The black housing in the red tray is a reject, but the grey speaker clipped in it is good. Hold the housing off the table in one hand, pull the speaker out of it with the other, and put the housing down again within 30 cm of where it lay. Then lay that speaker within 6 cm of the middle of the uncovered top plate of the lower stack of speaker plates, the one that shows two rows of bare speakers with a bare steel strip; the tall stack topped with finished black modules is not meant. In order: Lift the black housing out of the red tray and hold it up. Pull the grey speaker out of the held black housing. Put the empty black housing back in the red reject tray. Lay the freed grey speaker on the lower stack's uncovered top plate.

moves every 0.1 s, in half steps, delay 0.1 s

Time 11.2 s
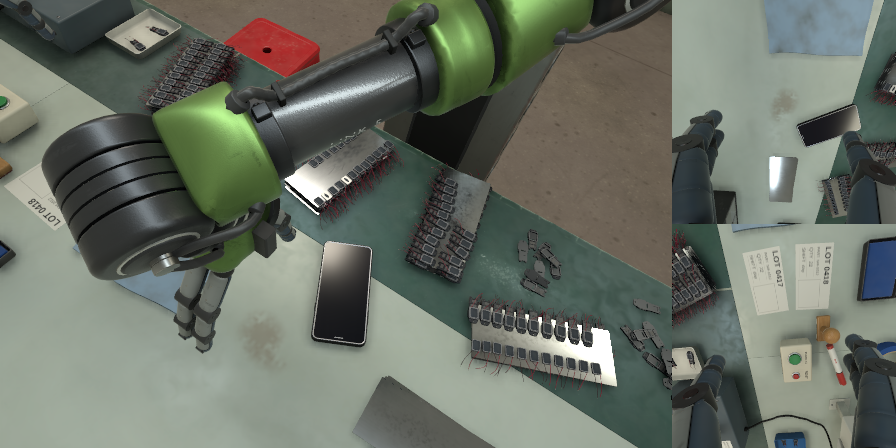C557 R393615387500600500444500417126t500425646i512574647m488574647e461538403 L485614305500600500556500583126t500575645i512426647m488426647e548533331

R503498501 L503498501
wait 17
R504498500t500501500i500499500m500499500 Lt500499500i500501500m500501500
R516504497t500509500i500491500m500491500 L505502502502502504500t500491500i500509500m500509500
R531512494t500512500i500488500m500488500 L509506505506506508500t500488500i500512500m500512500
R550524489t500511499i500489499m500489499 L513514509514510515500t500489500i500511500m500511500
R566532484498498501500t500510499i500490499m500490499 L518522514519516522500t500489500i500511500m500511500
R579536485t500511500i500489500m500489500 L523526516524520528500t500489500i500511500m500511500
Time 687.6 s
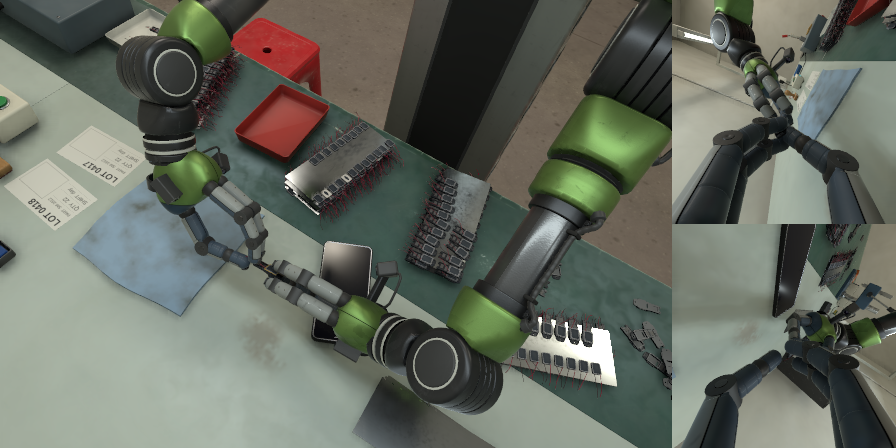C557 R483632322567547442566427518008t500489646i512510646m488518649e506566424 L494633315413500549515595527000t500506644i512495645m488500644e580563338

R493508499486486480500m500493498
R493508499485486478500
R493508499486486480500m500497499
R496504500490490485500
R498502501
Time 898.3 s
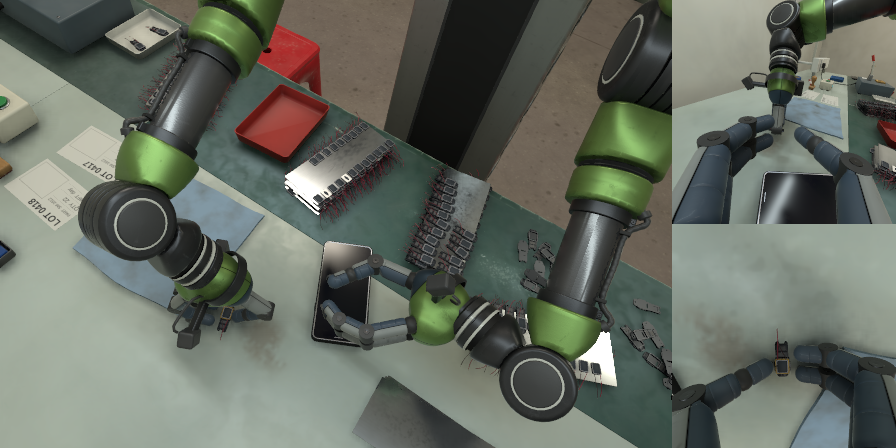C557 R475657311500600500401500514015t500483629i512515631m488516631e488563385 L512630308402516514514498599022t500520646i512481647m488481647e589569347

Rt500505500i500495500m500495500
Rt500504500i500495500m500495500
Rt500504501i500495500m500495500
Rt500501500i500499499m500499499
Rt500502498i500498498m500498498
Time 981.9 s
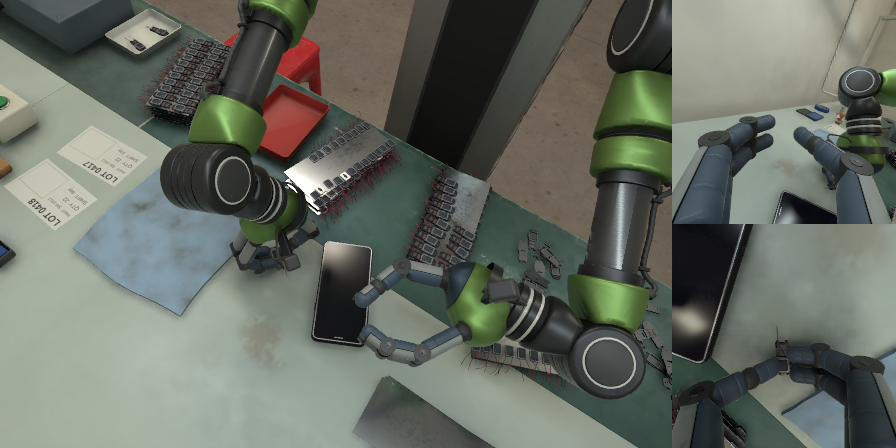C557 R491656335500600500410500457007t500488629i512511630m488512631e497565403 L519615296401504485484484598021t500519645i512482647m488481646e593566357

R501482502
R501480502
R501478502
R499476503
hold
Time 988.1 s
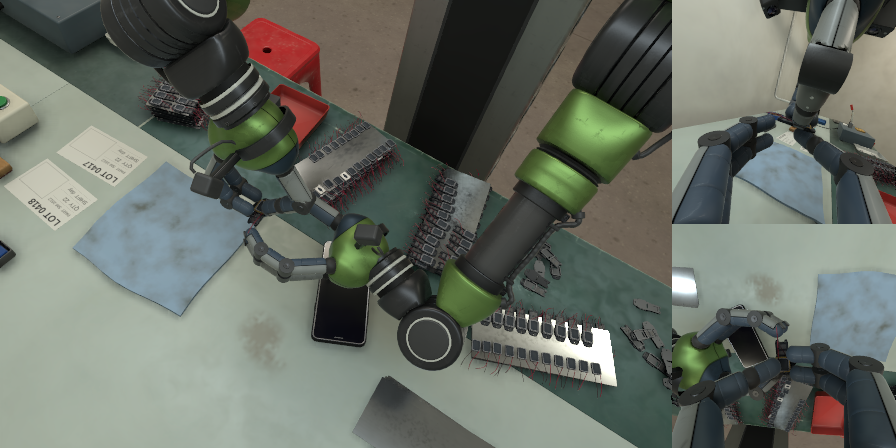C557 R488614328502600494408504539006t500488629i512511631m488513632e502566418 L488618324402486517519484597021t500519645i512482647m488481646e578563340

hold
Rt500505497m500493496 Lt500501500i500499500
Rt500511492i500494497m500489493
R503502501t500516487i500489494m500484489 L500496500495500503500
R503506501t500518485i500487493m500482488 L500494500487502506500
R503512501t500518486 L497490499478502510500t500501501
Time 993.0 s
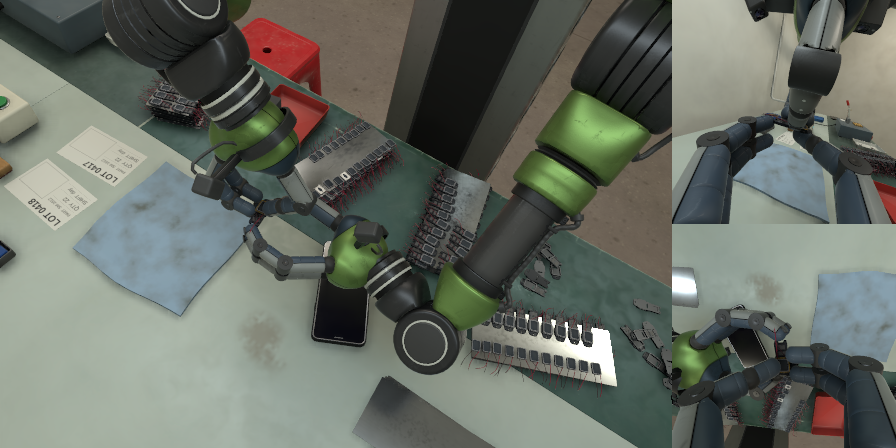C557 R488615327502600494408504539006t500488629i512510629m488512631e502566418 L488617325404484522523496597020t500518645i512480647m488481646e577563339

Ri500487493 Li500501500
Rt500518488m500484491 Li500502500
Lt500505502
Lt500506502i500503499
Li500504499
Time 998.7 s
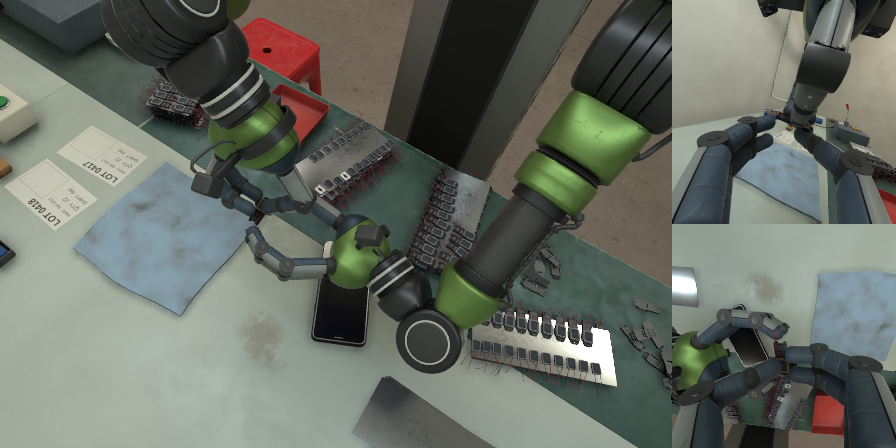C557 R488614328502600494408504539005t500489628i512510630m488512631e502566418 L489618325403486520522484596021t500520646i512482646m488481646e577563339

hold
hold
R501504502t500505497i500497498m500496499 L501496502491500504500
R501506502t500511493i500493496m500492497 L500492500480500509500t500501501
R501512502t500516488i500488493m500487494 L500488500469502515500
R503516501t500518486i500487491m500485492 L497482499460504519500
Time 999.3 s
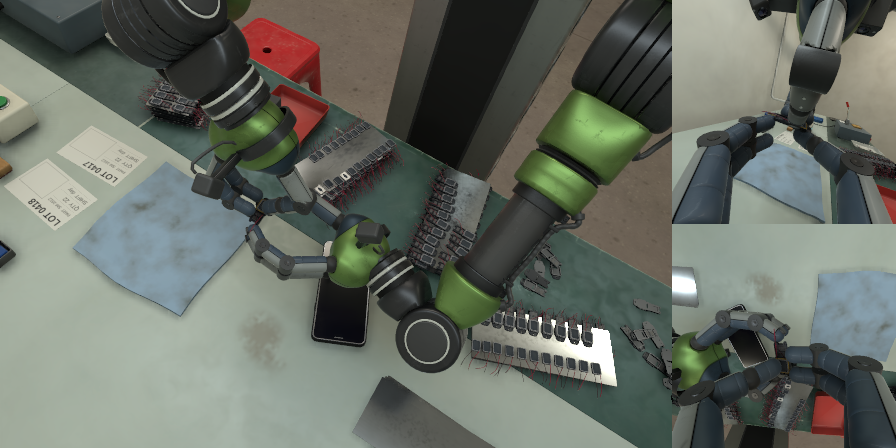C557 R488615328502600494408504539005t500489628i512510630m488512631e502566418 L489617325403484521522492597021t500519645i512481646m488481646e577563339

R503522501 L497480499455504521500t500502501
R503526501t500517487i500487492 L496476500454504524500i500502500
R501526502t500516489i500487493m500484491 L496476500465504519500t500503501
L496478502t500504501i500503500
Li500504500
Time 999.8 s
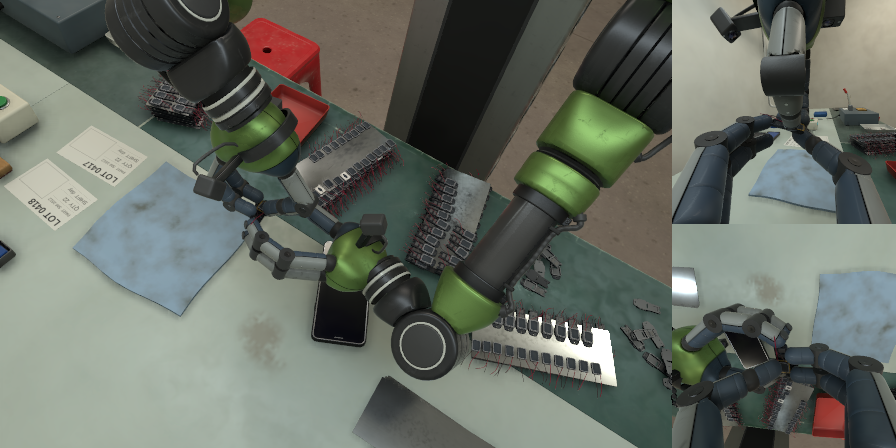C557 R488615328502600493408505539005t500489626i512509628m488513630e502566419 L489616325406480528524520595021t500518645i512479647m488481646e578563339

Lt500504501
Lt500504501i500504500
hold
R500522500t500515492i500489496m500485493 L499482503504500503500t500504501i500504499
R500516500t500512495i500492498m500488495 L500488504516500497500i500504499
R500510500t500509497i500494499m500490496 L502494504531498490500i500504499
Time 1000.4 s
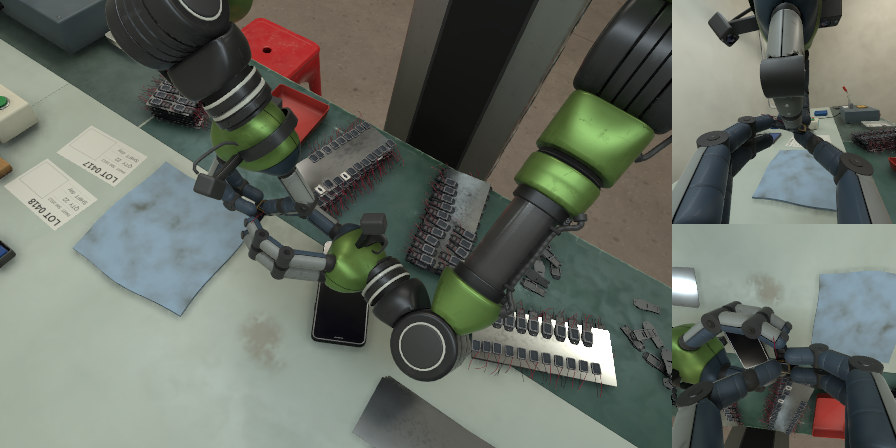C557 R488615328502600493408505539005t500489626i512509628m488513630e502566419 L489616325406480527523519595022t500520646i512481647m488481646e578563339

R498506501t500507498i500496500m500491497 L502500504541498483500i500504499
R498500501t500506499i500497500m500493498 L503504505546498480500
R498498501t500505499m500494498 L504504505544498481500
R500496500t500504499i500498499 L504504505536498483500t500502500i500504499
Ri500498499m500495499 L504504503525498488500i500504499
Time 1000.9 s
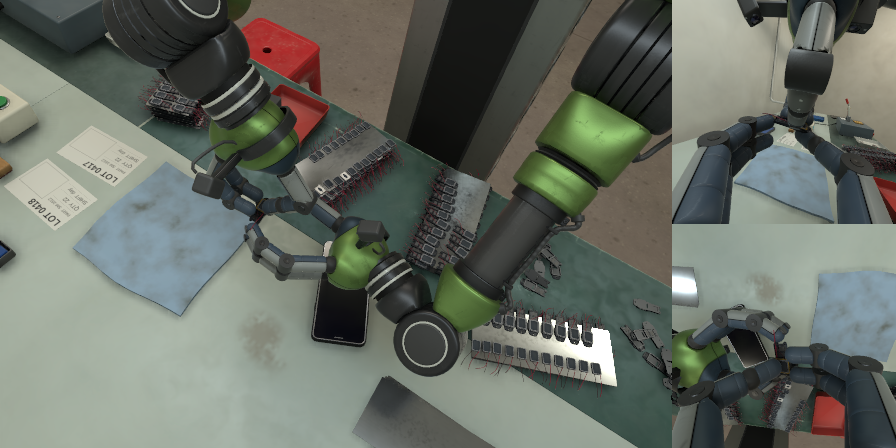C557 R488615328502600494408504539005t500489628i512510630m488512630e502566419 L489617325403484521523490597023t500521646i512482647m488481646e577563339

R501498502m500496499 Lt500501500
Rm500497500
Rt500504499
Lt500499500i500499500
Li500498500
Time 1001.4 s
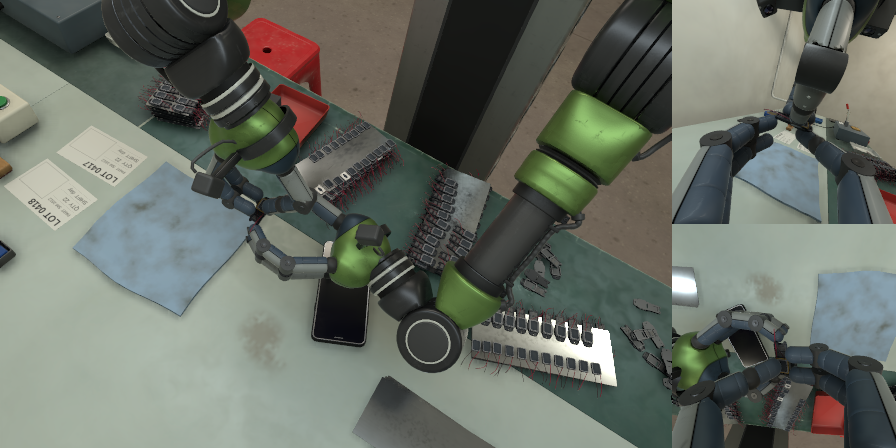C557 R488614328502600494408504539005t500489629i512510630m488512630e502566418 L489618325403486519522484596022t500521646i512484646m488481646e577563339

Rt500505497i500497498m500496499 L501498502498500501500i500497500
R501502502t500510493i500493496m500492497 L501494502487500506500
R501506502t500516487i500488492m500487493 L500490500475502512500
R502512499t500517486i500487491m500485493 L497486499464502517500
R502518499 L496482497458504520500
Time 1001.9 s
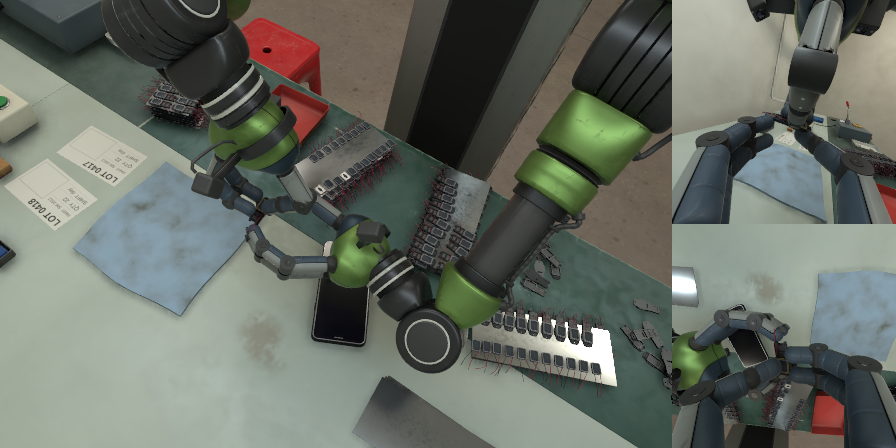C557 R488615328502600494408504539005t500489628i512509629m488512630e502566418 L489617325404484522523495597022t500520646i512480646m488481646e577563339

R502524499i500487492 L495478498455504521500i500501500
R501530502 L495474498454504524500i500503500
R502534504t500517489i500488494m500484492 L493470499454504524500t500501500
R502538504 L492466497456504523500i500504500
R501538502 L493466499467504518500i500504500
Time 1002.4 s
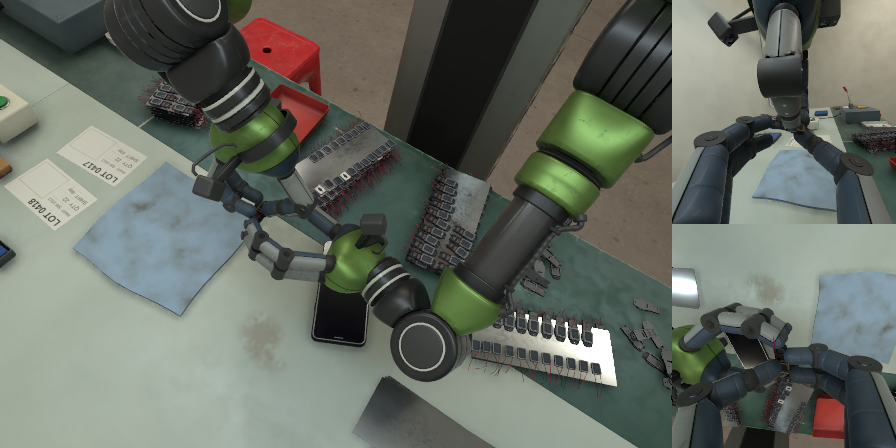C557 R488615327502600493408505539005t500489626i512509627m488513630e502566419 L488616325407479529523527593022t500520645i512480646m488481646e578563339

R501538502 Li500504500
L495470503i500502500
Lt500494498i500503499m500504499
Lt500489497i500505499m500507498
Lt500486495i500507498m500509497
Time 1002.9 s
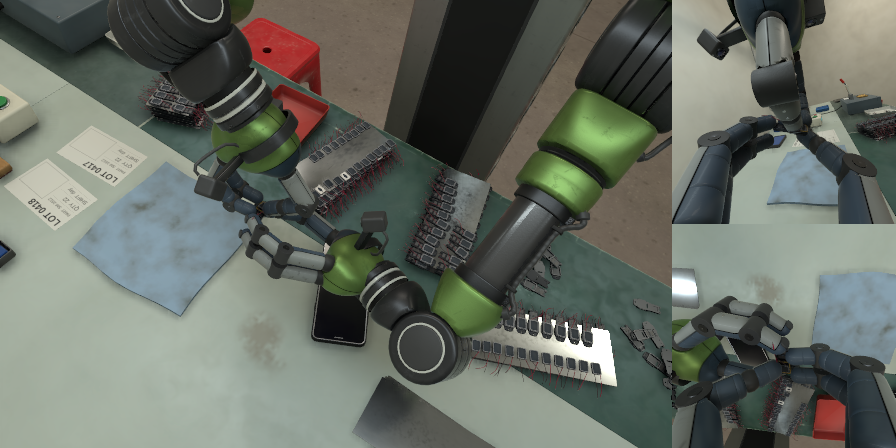C557 R488616327502600492408504539005t500489625i512510627m488513630e502566419 L488615324407479532523536590021t500522645i512483646m488485646e578563339

Rt500515493i500489497m500484493 L495474504504502505500m500506498
R499530503t500511496i500491499m500487495 L496478506517500499500t500489496i500506498m500502499
R499522503t500509498i500494500m500490497 L499484507530500493500t500491498i500505499m500499501
R499516503t500507500i500495501m500491498 L502490508541498487500t500492498i500505499m500497501
R499510503t500506500i500496501m500493499 L503496507546498485500i500504499
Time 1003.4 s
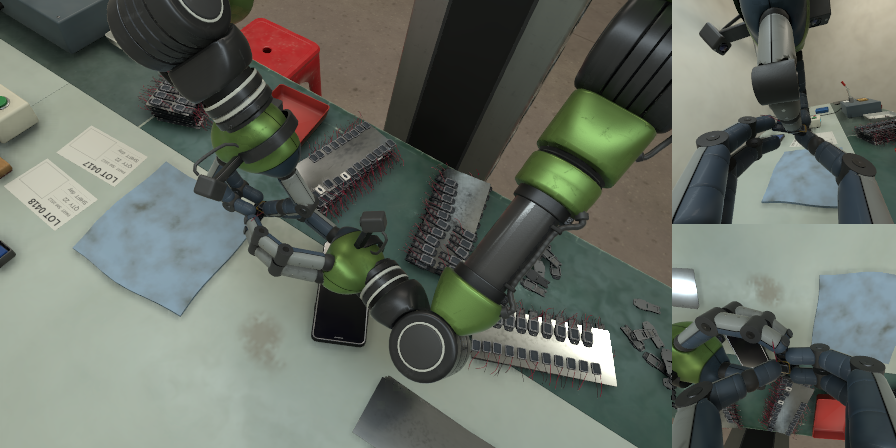C557 R488615327502600493408504539006t500489626i512510628m488513629e502566419 L488616325406480529524525594018t500519645i512481646m488489644e578563339

R499504503t500504501i500497501m500494499 L504500505549498481500t500494499
R499498503t500502501i500498501m500496500 L504504505549498481500t500496499m500498501
R499496503 L506506504548496479500
R500496504t500503500 L506506504544496481500t500498500i500505499
Ri500498499 L506506504531498485500t500499500i500504499m500498500
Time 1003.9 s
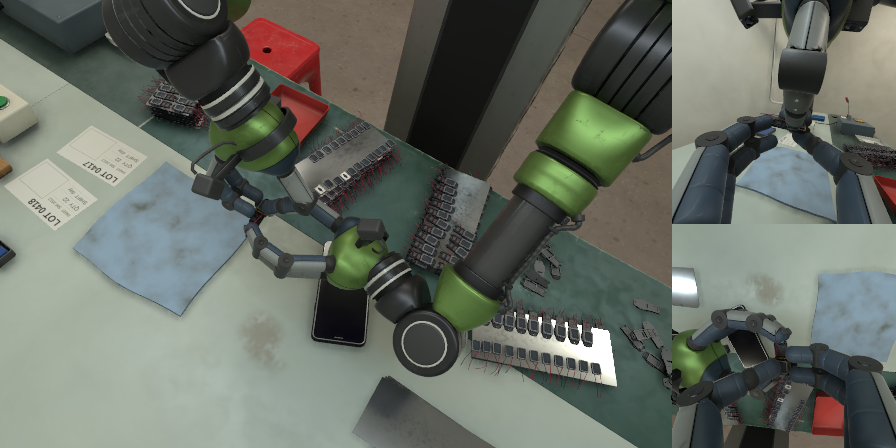C557 R488614328502600494408504539006t500488628i512510631m488512631e502566418 L489617325404484521522492597017t500517644i512480647m488486645e577563339

Rt500504499 Lt500501500i500502499m500497500
R501500502 L503502501507500497500
Rm500496498 L501500502t500501500i500501500m500498501
Lt500499500i500502500m500500501
hold
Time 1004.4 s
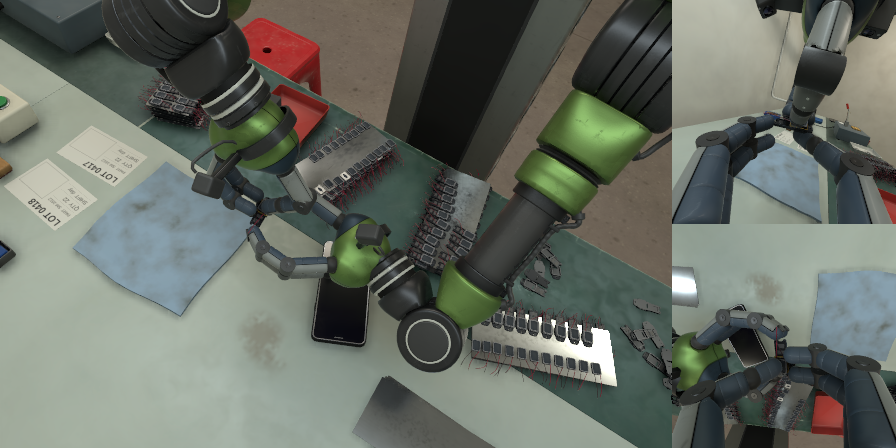C557 R488614328502600494408504539003t500489628i512508630m488511631e502566418 L489618325403486519522484596019t500518645i512481647m488483646e577563339

L503498501502502499500t500498500
R501498502 L501500502514508496500i500503499m500502499
L500506500525516492500
L498508501529520491500m500501500
L499500503523520492500i500502500e398436389
Rm500497499 Lt500503501i500499501m500497501e424448419
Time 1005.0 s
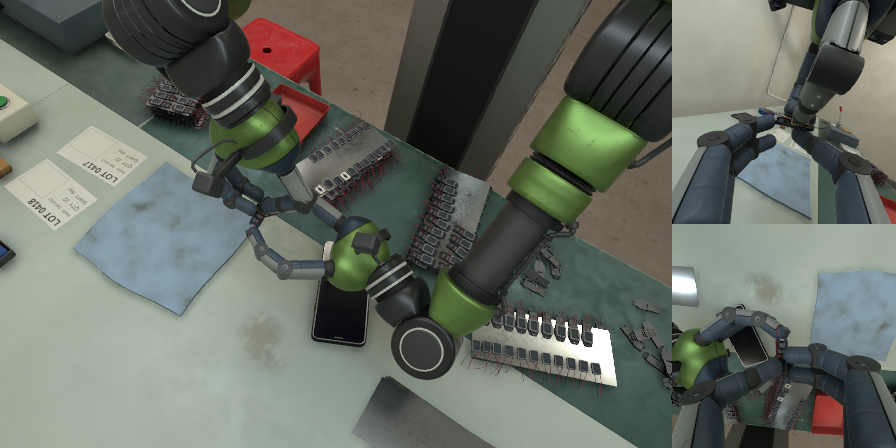C557 R488614328502600494408504539003t500489629i512508630m488511630e502566418 L489619325404487525528472592016t500517645i512483646m488485646e567558327

L502492504505508497500
L504494505
Lt500502500
Lm500499500
hold
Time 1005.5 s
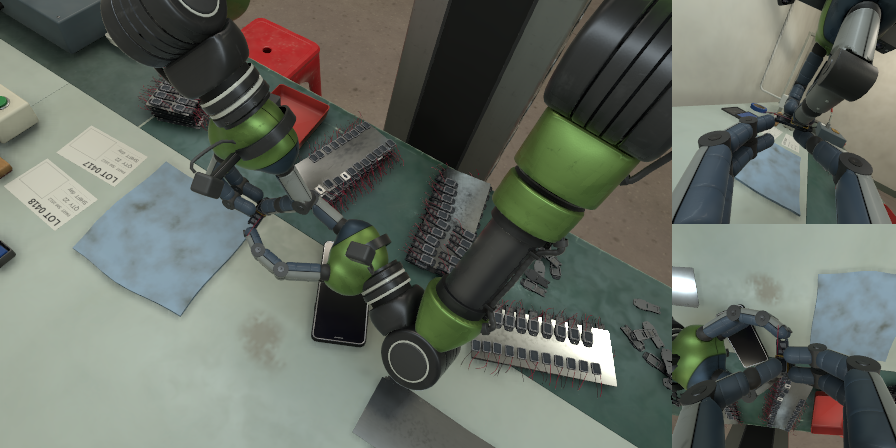C557 R488614328502600494408504539003t500489628i512508630m488511631e502566419 L489619326405487529531468589020t500519645i512482647m488482647e561553321

hold
R500500500497500499500 L499502498497500499500i500500499e534526535
R501500502495500498500 L500498500495500498500e566546568
R502500504489500496500 L504496503489500496500
R502498504487500495500 L505492502487500495500
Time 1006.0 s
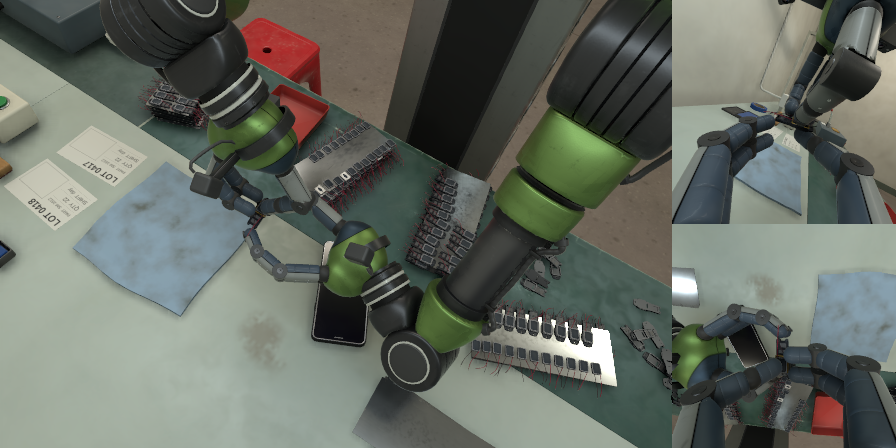C557 R488614328503600493408505539003t500489628i512508630m488511631e502566419 L488619325405488530532469590021t500520645i512482646m488482647e568559329

R502500504483500493500 L505492502483500493500
R501502502482500491500 L504494498482498491500
R499502503480500492500 L502496499480498492500
R498500501479500492500 L501494497480498492500
R499500503480500492500 L502494499481500493500i500500501
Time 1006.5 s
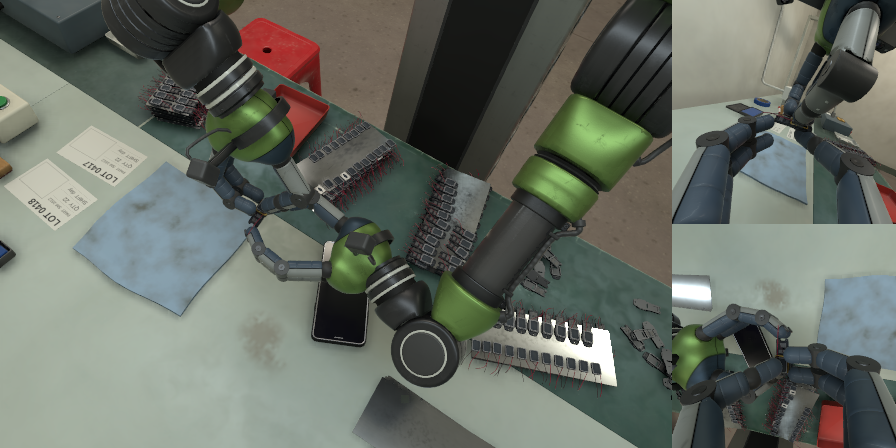C557 R488614328508598481408514538003t500489628i512508630m488511631e504566424 L489618325405497530530478593021t500520645i512481646m488482647e578563339

R502500504481500493500 L502494499481500493500
R501502502484500494500 L503496501486500493500
R501502502487500495500 L502496499488500494500t500500501i500501500
hold
hold
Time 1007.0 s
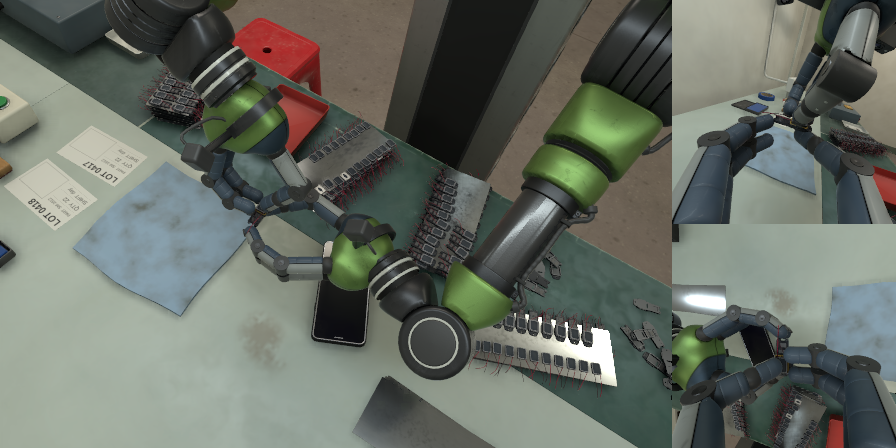C557 R488614328512595470409523535003t500489628i512508630m488511631e506566427 L489618325405505530529486595021t500519646i512481647m488482647e582565343

L501498502498500501500
hold
L501498502i500502499
Lt500500499
hold
R503510501e499510498 L501506502e500510500
R503524501e499524498 L501522502e500524500
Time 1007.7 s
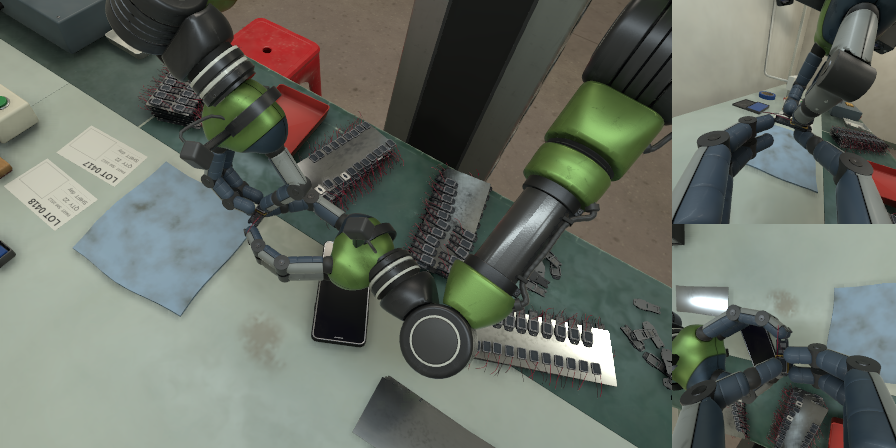C557 R488614328513594470409524535003t500489628i512508630m488511631e506566427 L489618325405505530529488595021t500519645i512481647m488482647e582565343

R501544502e499542498 L501542502t500501500e499540498
R500562500e499552498 L500560500e495550494
R500568500e499558498 L500566500e495556494
R500568500e499560498 L503566501e496558495
R501562502e500560500 L503560501e500560500
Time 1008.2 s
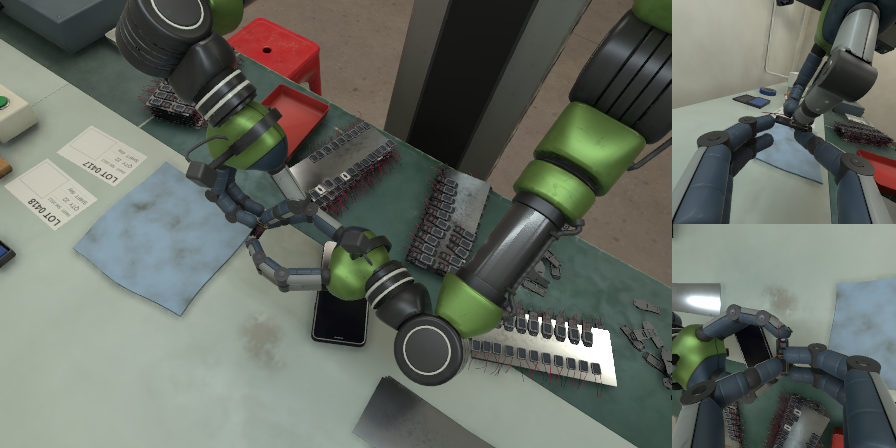C557 R488624328513594470409524535003t500489628i512508630m488511631e506575427 L489628325405505530529488595021t500520645i512482647m488482647e581574342

R501558502e500560500 L503556501e504560503
R501548502e500560500 L501546502t500500501e509562509
R501534502e499546498 L501532502e509548509
Re499526498 Le506528508
hold
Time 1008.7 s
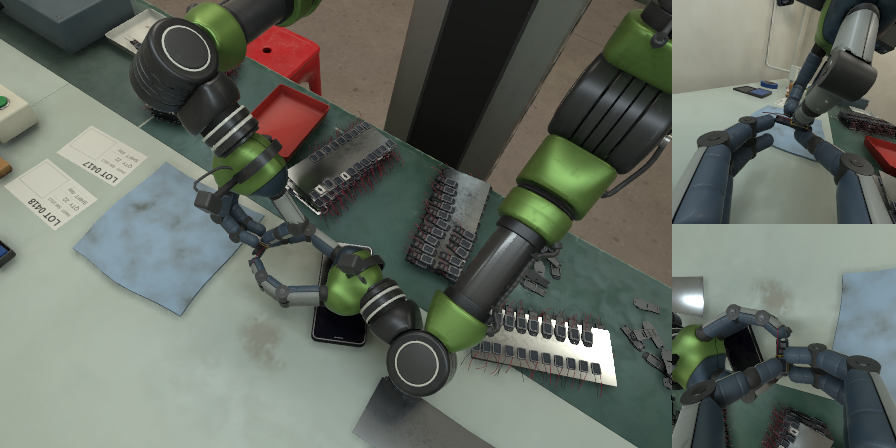C557 R488634328513594470409524535003t500489628i512508630m488511631e506586427 L489637325405505530529488595021t500520646i512482647m488482647e582585343

hold
hold
L501500502504504498500
L502500504506508495500t500500499
L503500505512514492500
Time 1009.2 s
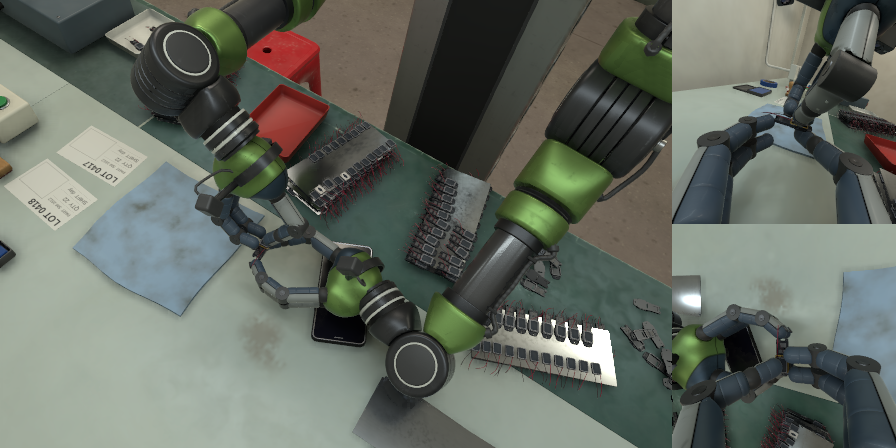C557 R488634328513594470409524535003t500489628i512508630m488511631e506586427 L489638325405505532531486594021t500520646i512481647m488482647e581584342

L503500505514518491500
L503500505514520491500
R502500499 L503500505510518493500i500502499
L503500505506512495500
hold
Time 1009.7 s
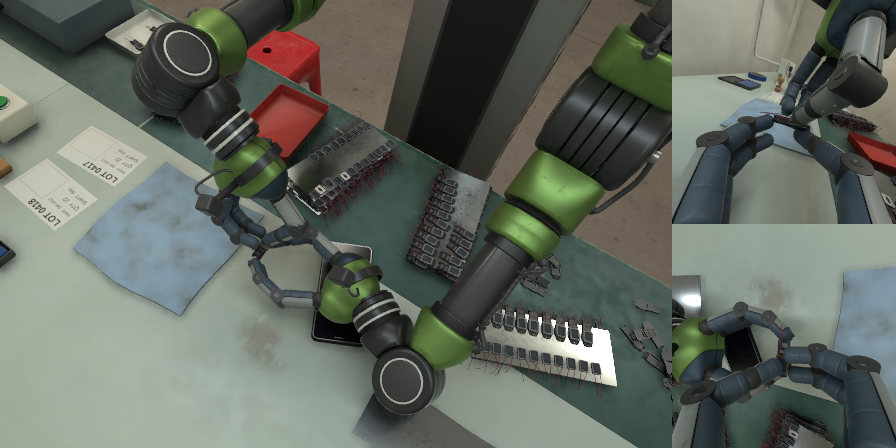C557 R488635328513594470409524535003t500490628i512508630m488511631e506586427 L490638326410507542540477589021t500519645i512480647m488482647e576583337

Lt500501501i500503499
hold
Lt500502501i500504499
R500500500
L501498502500502500500t500506500i500500499m500496500
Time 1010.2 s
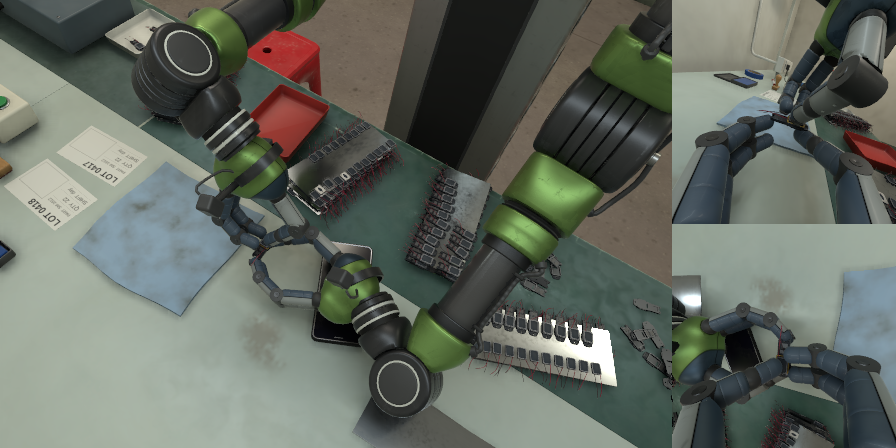C557 R488634328513594470409524535003t500490628i512508630m488511631e506586427 L490638326410508543541476588021t500520646i512481646m488482647e576582336

L503498501498504501500t500508500i500497500m500495500
L504498503498508501500t500507500i500496500
L504498503498510501500i500496500
L502500504498510501500t500501500
L500500504498508501500t500498500i500498501
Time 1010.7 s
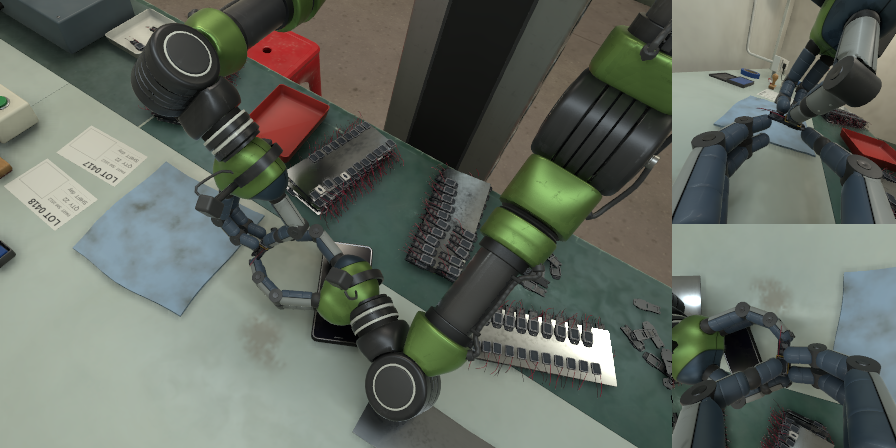C557 R488635328513594470409524535003t500489628i512508630m488511631e506586427 L490638326412508547545477586034t500528646i512477646m488477647e574582334

Lt500497500
hold
L501498502
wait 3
L504494500498498501500t500503500i500497500m500497500
L505490497496498502500
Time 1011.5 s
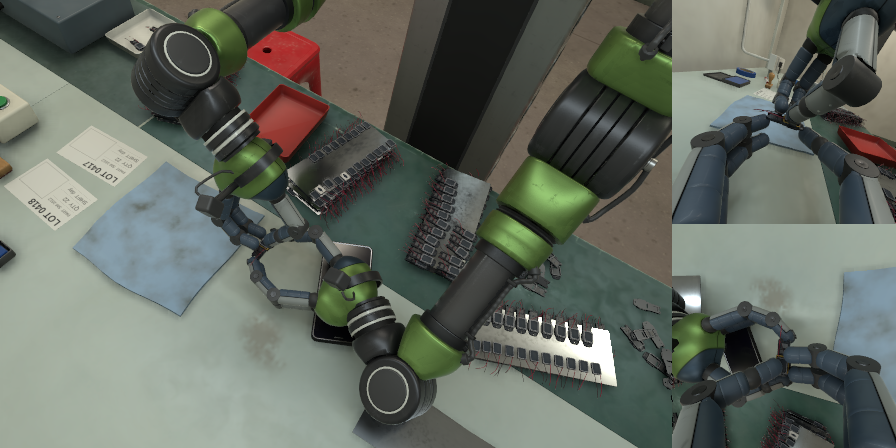C557 R488635328513594470409524535003t500489628i512508630m488511631e506586427 L490638327413508549547478586031t500525646i512476647m488477647e573581333

L505488497495496503500
L504488498495496504500
L502490499495498504500
L503494501497498504500
hold
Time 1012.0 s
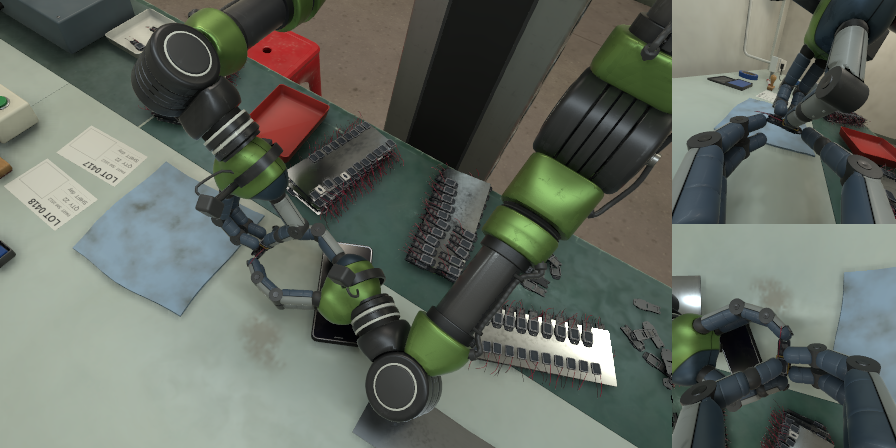C557 R488634328513594470409524535003t500490628i512508629m488511631e506586427 L490636326412507547545481587037t500528646i512473647m488474647e576582336

L501498502i500501499
hold
hold
R501500502506500495500 Li500502500
R501500502515500490500
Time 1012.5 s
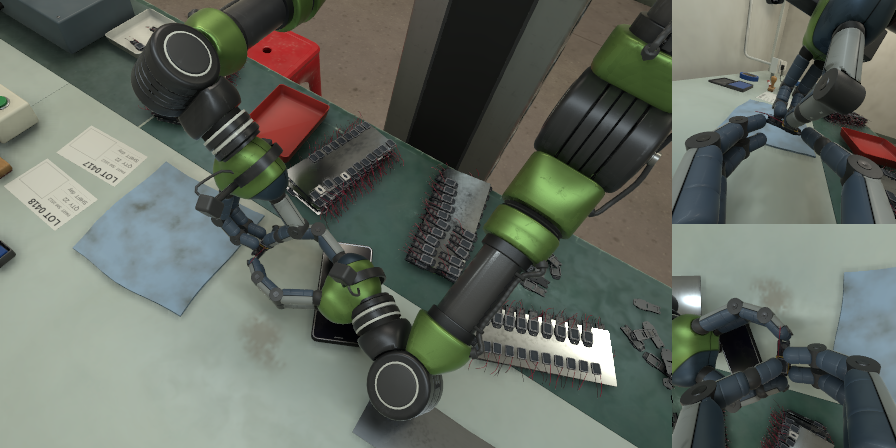C557 R488635328513594470409524535003t500490628i512508629m488511631e506586426 L490636326412507547545482587038t500528646i512473646m488474647e576583337

R500500500521500488500t500503498m500497499 L499498503498500501500
R500500500521500488500
hold
hold
hold
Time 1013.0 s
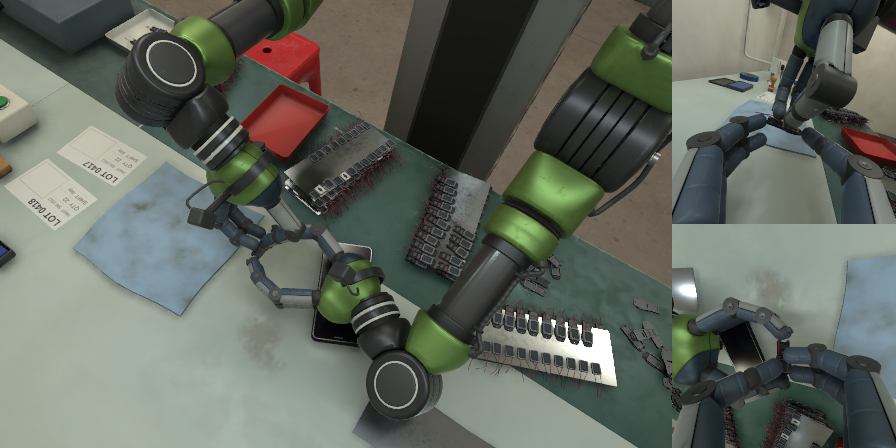C557 R488635328519596480411526538003t500490628i512508629m488512632e503586421 L490636326412507547545483588038t500528646i512473647m488474647e576583337

L501498502i500502499
Lt500499499
hold
Ri500501501m500495497
L501498502498498501500i500502500
L501498502495498503500t500499500
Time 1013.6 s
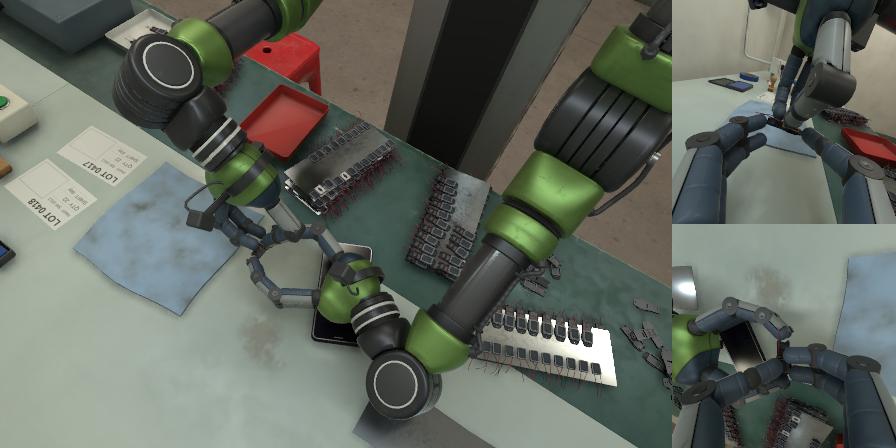C557 R488635328520596481411526538003t500490628i512508629m488512632e503586421 L490636326412507547545483588037t500528645i512473646m488474647e576583337

hold
hold
Li500503500
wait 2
Lt500498500m500502500
Lt500496499i500504499m500504499
hold
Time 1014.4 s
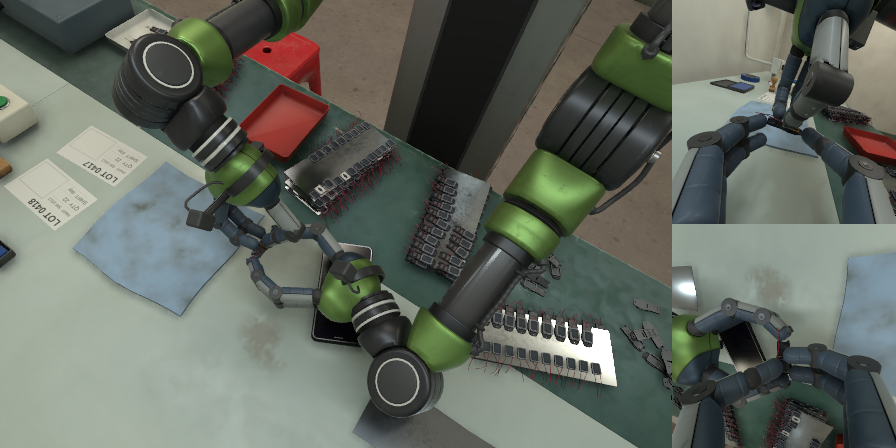C557 R488635328520596481411526538003t500490628i512508629m488512632e503586421 L490636326411507546544485588037t500528645i512473647m488475647e577583338

Ri500501502m500495496 Lt500496499i500505499m500503499
hold
hold
Rt500501499i500501501m500497498
Rt500501500i500500499m500500501
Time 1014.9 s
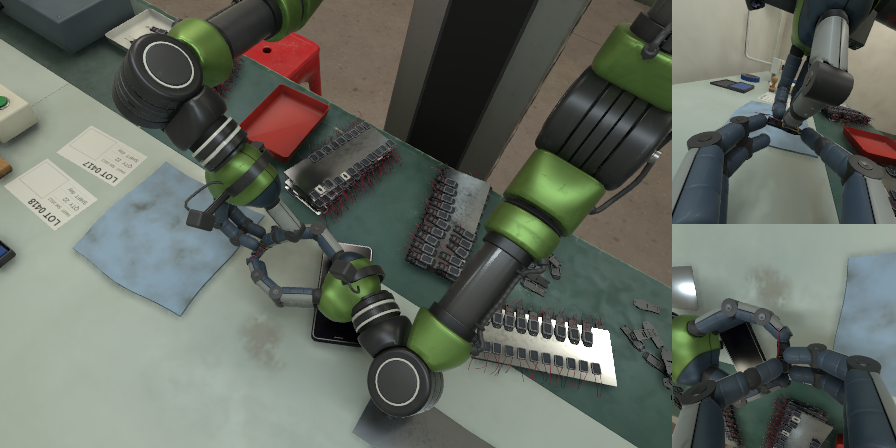C557 R488635328520596481411526538003t500490628i512508629m488512632e503586421 L490636326411507546544485588034t500527645i512473647m488478646e577583338

R501500502t500498500i500502500m500502500
Rt500497500i500503500m500503500
Rt500496500i500504501m500504499 L501498502t500498500i500504499
hold
L501498502
